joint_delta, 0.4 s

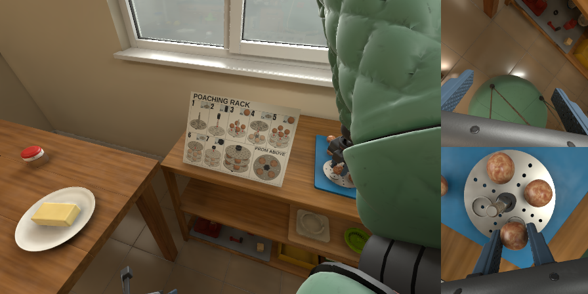R joints 127 13 136 129 102 20 -50, 411 -643 868, 0 -17 -98, -100 -2 0, 35. L joints -33 5 -17 143 4 -90 4, 332 94 692, 28 -25 -93, -26 -95 18, 110. Torso joints 673. Base. Camera 132 -36 1438, 68 -29 -68, -39 -92 0

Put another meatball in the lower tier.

R471504509492544512467512 L499500500500500502500500 B500500500
